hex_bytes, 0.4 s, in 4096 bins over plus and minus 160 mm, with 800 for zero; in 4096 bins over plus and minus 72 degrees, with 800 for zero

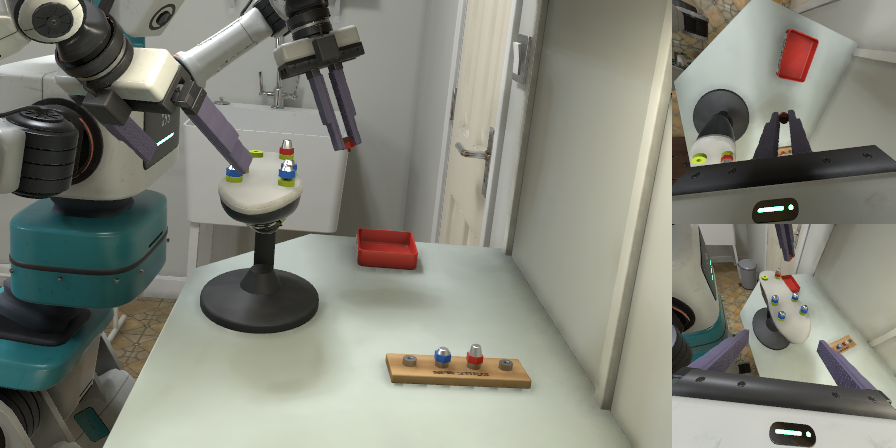R -150 201 939, 42 64 64, 87 -7 -49, 128. L 35 234 1286, 37 91 -16, 87 -29 40, 17. Base. Camera 450, 2 28 96, 100 -8 0

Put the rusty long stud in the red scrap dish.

8008008008008008000009A0909A177887F4D2CE9F800800800
